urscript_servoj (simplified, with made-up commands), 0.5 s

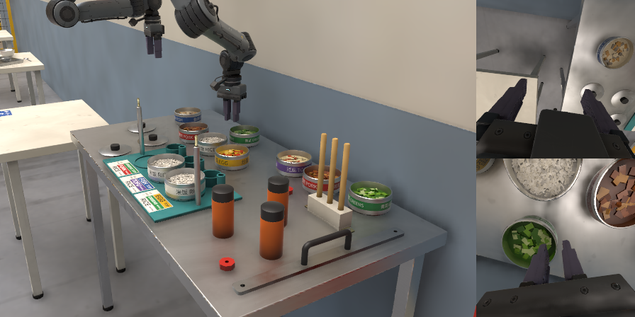R joints 21 27 -52 74 -59 -51 68, 381 -183 91, 0 0 -100, -55 84 0, 25. L joints -29 -5 10 129 4 -99 -15, 257 296 259, 0 0 -100, 0 -100 0, 94. Torso joints 758. Base. Camera -343 -1613 583, 43 82 -38, 89 -46 0
right: servoj([0.3698, 0.4703, -0.9015, 1.2979, -1.0326, -0.8847, 1.1845])
right: rq_move(188)
left: servoj([-0.5061, -0.0831, 0.1703, 2.2456, 0.0648, -1.7337, -0.2533])
left: rq_move(0)
set_torso([0.758])
set_base([0.000, 0.000, 0.0000])

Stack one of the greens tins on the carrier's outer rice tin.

right: servoj([0.3825, 0.4377, -0.9513, 1.1874, -0.9143, -0.8355, 1.0794])
right: rq_move(255)
left: servoj([-0.5051, -0.0831, 0.1711, 2.2455, 0.0649, -1.7344, -0.2539])
set_base([0.000, 0.000, 0.0002])
